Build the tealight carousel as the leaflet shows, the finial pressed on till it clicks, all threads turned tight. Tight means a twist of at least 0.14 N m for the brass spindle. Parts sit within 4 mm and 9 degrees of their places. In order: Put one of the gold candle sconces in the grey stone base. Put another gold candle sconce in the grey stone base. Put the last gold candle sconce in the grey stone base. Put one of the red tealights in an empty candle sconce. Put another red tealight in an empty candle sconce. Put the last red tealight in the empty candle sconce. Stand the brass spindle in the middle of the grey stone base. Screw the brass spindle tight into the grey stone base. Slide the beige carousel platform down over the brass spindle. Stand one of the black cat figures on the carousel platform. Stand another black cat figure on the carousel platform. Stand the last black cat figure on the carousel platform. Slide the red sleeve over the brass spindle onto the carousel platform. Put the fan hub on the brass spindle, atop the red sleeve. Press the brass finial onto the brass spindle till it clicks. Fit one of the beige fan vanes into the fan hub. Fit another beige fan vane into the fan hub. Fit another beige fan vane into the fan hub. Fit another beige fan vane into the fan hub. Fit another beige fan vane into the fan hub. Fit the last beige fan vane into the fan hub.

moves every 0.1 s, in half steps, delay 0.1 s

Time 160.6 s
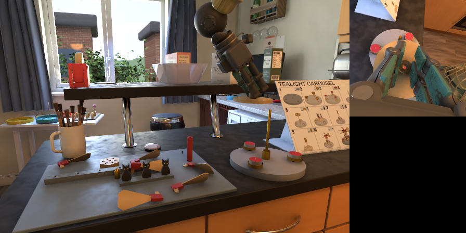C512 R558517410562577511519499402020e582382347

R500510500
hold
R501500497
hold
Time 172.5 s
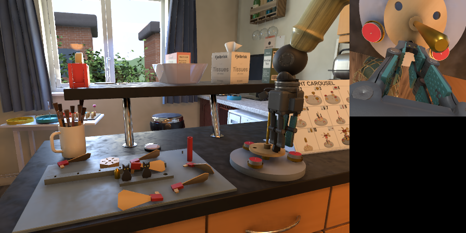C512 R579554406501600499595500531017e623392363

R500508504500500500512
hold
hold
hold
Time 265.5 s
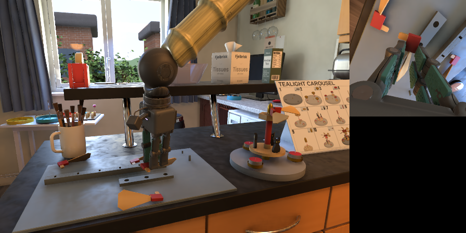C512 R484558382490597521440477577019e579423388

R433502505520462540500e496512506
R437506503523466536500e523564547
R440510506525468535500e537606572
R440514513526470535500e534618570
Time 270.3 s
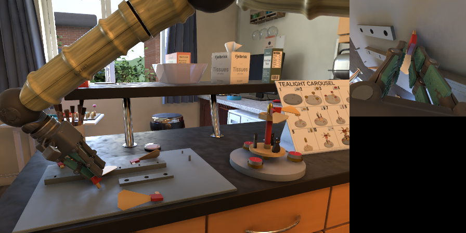C512 R445568385555577531417554514016e516460362

hold
R499498498
hold
hold
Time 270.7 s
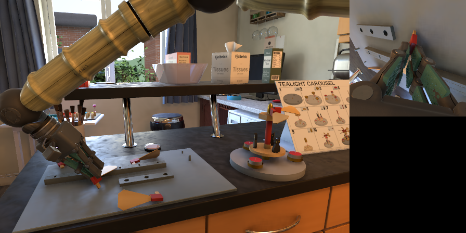C512 R445568385555577531417554514007e516460362

hold
R500480500
R506458504
R533444517501500504500e536438514
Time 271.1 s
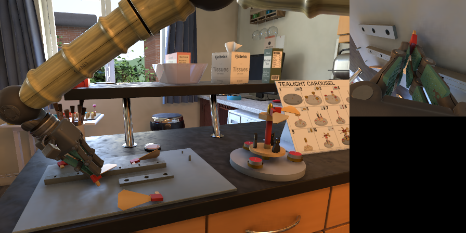C512 R445565386555577531417554514007e516459362

R564442533502500506500
R587448547501500508500
R598458554501500508500
R604462558503502507500
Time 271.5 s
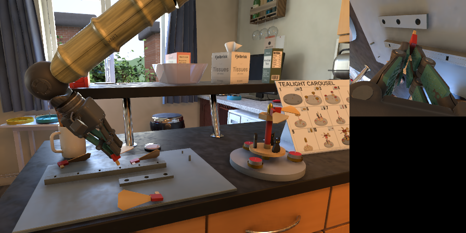C512 R460554394551580533414549515007e529444368

R604462556503502507500
R605462555503502507500e602438535
R607462553503500507500
R608460550503500507500
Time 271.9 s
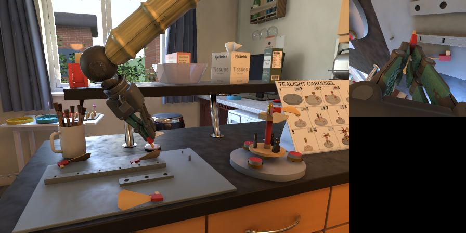C512 R483546406546582534411543516007e551429378

R609460548503500507500
R611462542503502507500
R612462538501502508500
R613462535503500507500
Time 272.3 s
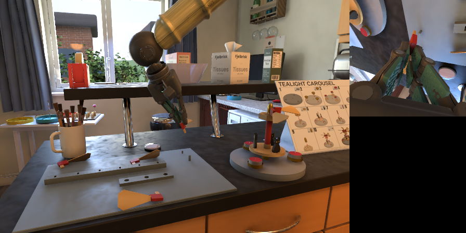C512 R507538416540584536408536517007e577419384

R613462531503500507500
R615462526503502507500e631470494
R616460523503502507500
R615460519503500507500
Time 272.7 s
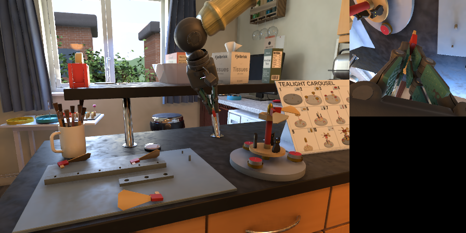C512 R532530423534586538406529518007e607412385

R616460517503500507500
R619462518502502506500
R618464516504502505500
R609472515504502505500
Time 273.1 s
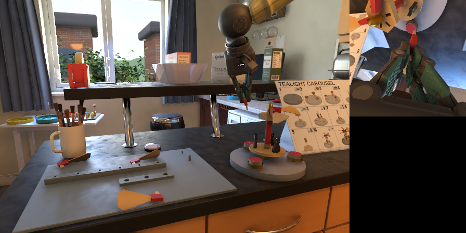C512 R558521427528588539404523518007e640411381

R595484512502502506500
R557506508
R519524505
R499524503501500497500
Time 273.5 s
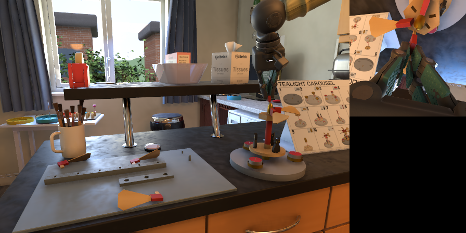C512 R574520429525588540404518519007e664417377

R496514500
hold
hold
hold
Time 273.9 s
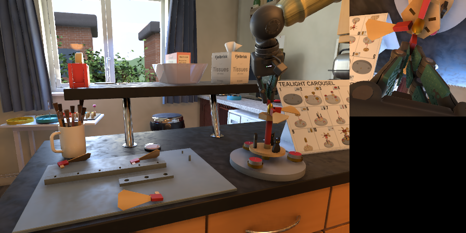C512 R574523429525588541404519519007e663417378

hold
hold
hold
hold
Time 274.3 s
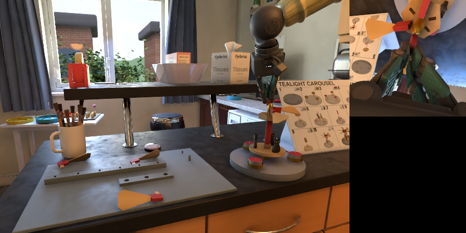C512 R574523429525588541404519519007e663417378

R499498498
hold
hold
hold
R495504498504492499500
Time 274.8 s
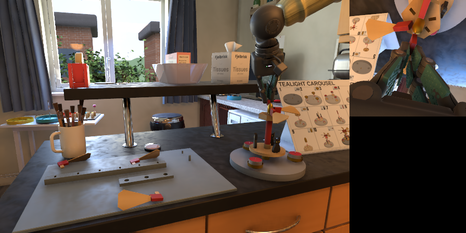C512 R574523429525588541404519519007e663417378

R492508497506486498500
R495508498504490499500
R497506499
R496506500
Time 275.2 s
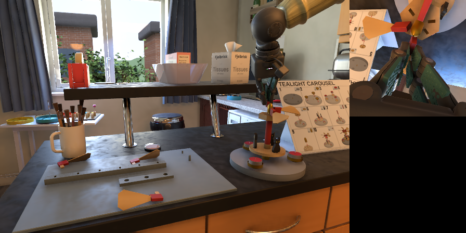C512 R573524429523587544403520513007e663417378

R496504500501500502500
R500502500503500512500
R507500497502500521500
R512500497502500521500
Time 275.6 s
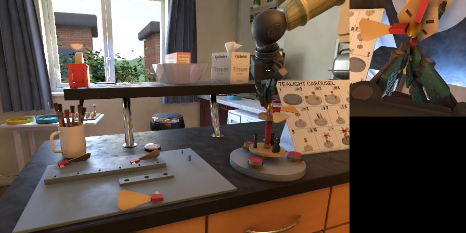C512 R573526429520587545402516513007e665419378

R510502498502500516500e556542495
R503504497503500514500e562568506
R503502497503500514500e575608516
R507502497503500512500e567614517
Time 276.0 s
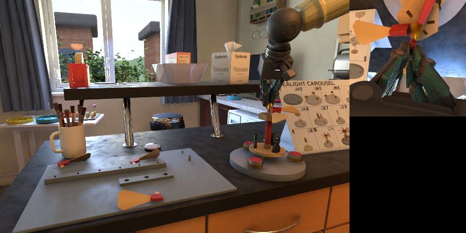C512 R574526428508588547401502513007e679430377

Re536570510
hold
R494498496499500498500
hold
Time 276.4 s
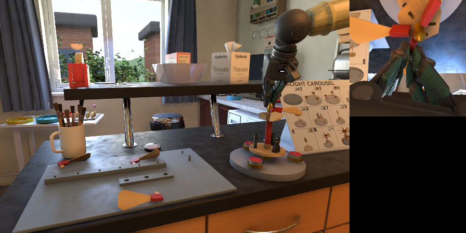C512 R576527429503588547401496513007e688446380

hold
R499498498
hold
hold
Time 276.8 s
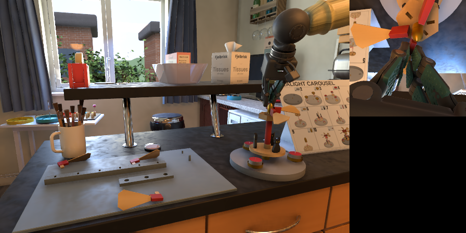C512 R575526428504588548401498513007e688445380

R502504499
R499506498
R497506497
R497506497500500500510
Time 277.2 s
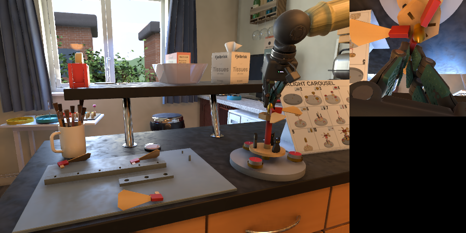C512 R576527428503588547401497513007e688446380

R499504498500500500505
hold
hold
R499496498
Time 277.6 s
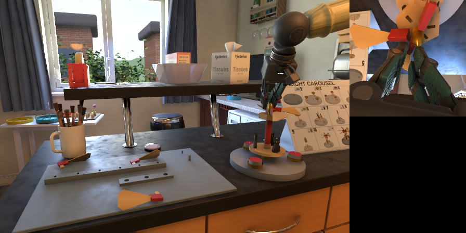C512 R576528428504588547401497513012e688446380

R499478498e511516500
R496462500500502500540e513530506
R475462497498508501540e479490512
R448472494496514501540e440450521
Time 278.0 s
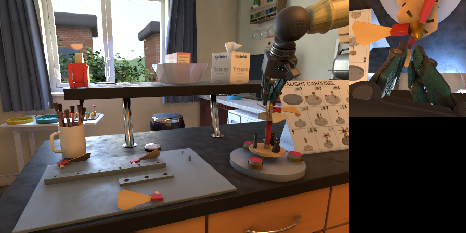C512 R575525428503588547401497513012e690449380

R424496493494518502532e410434529
R415520490493520505500
R412532489493522505500
R404538490493524505500
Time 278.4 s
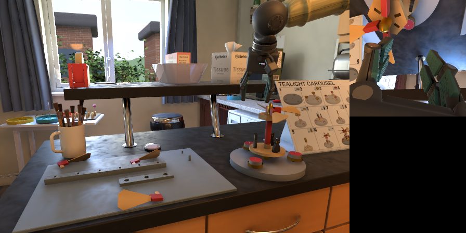C512 R562523427508590543404496526060e671436386

R396544493493526505500
R393548495493528505500
R390546494493530505500
R387544491495530504500
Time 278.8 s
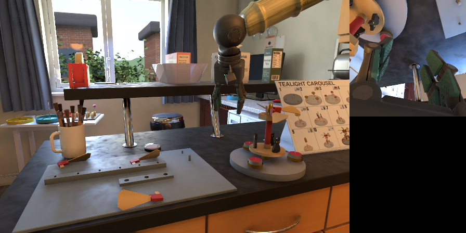C512 R540532426514592536411496546060e640427393

R386544489495530504500
R389546490495530504500
R390546494496530501500
R388546494496530501500
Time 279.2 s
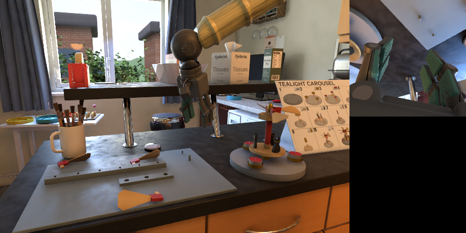C512 R515542423521593529424497565060e607428396

R388544493498530501500
R388544493500530500500
R392544493500530500500
R402540496500528500500
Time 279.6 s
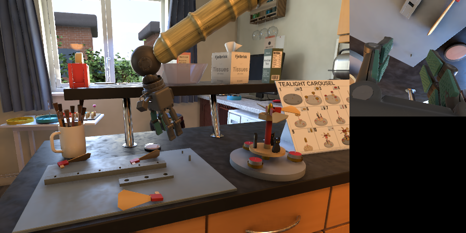C512 R490553421528594521441499581060e578437395

R415534497500524500500
R439522498500516500500
R464512501503510501500
R486504503
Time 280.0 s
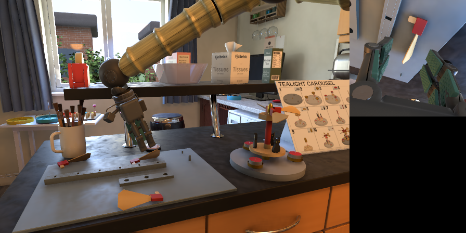C512 R472561420533593515456501590060e557448392

hold
hold
R500498500500500500500
hold
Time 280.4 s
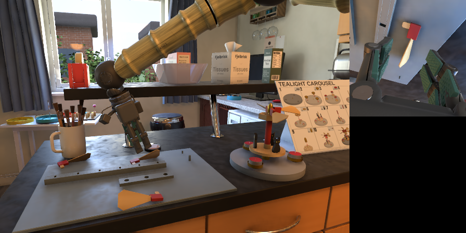C512 R470561420532593515458500591060e555449391

R500502500500500500468
R500514500499500498500
R500528500499502496500
R500536500
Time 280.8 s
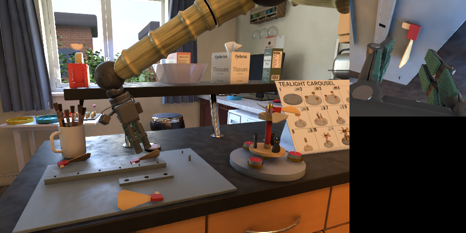C512 R470562420533593515458500591046e555450391

R500536500
R500528500502500499500
R500518500
R499510498
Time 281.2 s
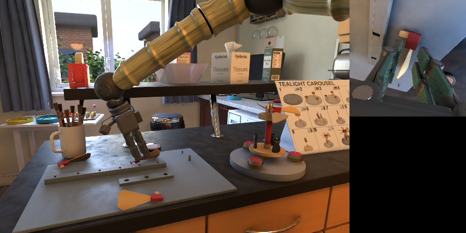C512 R470570420535593514459501591028e552455391

hold
hold
R500500500500500500472
hold
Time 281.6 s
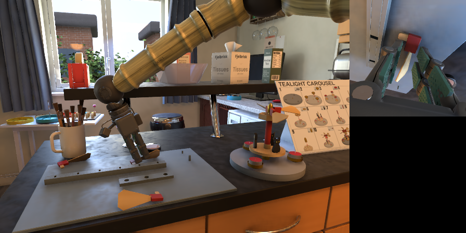C512 R470571420535593515459501591028e552456391

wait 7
R500500500
hold
hold
R500482500
